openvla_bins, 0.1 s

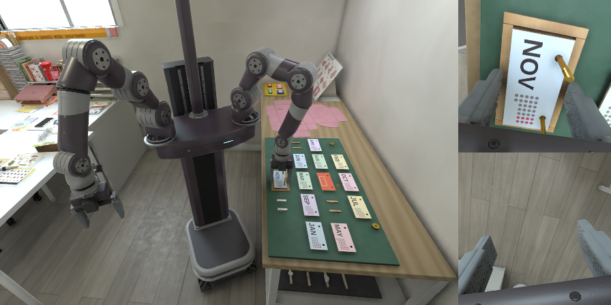R -394 206 745, 5 80 60, 94 -24 23, 94. L 245 120 1138, 6 80 59, 99 2 -11, 72. Base. Camera 1621, -5 -80 -59

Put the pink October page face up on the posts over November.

128 128 128 128 128 128 255 128 128 128 128 128 128 195 128 128 128
